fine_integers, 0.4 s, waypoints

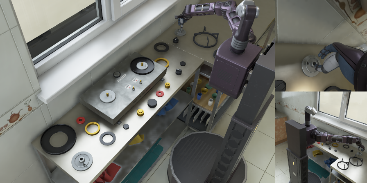R 587 -458 53, 1 1 -100, 69 -73 0, 27, tips 13 20 104, 20 60 105, 6 60 105, -8 34 56, -18 33 50. Base. Camera -221 1053 1232, 42 -53 -74, -79 -62 0
58700,-45760,5262,-29110,-11591,-214,2708,1286,2050,10378,1970,5986,10482,551,6048,10515,-810,3370,5565,-1792,3313,4963,0,0,0

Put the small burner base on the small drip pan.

58716,-45895,3762,-29179,-11646,10,3130,1232,1702,10398,1962,6117,10499,548,6158,10556,-811,3375,5613,-1777,3341,4972,1,3,-1
